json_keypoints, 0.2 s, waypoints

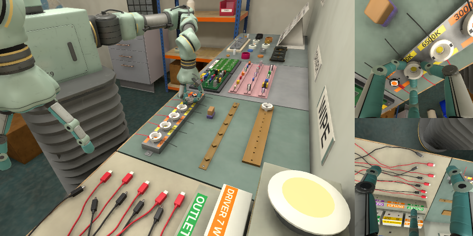R 433 -133 223, 0 0 -100, 0 100 0, 142, tips 0 -82 147, 71 41 147, -71 41 147. L 290 397 40, -2 0 -100, 13 -99 0, 33, tips 0 24 145, 21 -13 145, -22 -14 145. Base. Camera 837 -156 470, -62 55 -56, 69 72 -6
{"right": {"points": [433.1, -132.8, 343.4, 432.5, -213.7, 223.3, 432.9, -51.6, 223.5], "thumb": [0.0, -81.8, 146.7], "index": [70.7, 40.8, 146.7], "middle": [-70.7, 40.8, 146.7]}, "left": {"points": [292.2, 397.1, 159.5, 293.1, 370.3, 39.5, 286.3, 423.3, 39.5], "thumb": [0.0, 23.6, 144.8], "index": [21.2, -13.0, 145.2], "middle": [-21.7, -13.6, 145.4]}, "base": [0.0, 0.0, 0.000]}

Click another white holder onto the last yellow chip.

{"right": {"points": [433.6, -131.8, 343.6, 433.0, -212.8, 223.5, 433.4, -50.7, 223.6]}, "left": {"points": [292.9, 397.7, 160.8, 292.7, 378.0, 40.9, 287.7, 416.3, 40.8], "thumb": [0.0, -3.1, 130.9], "index": [-13.8, 7.5, 120.8], "middle": [13.4, 7.9, 121.5]}, "base": [0.0, 0.2, 0.000]}
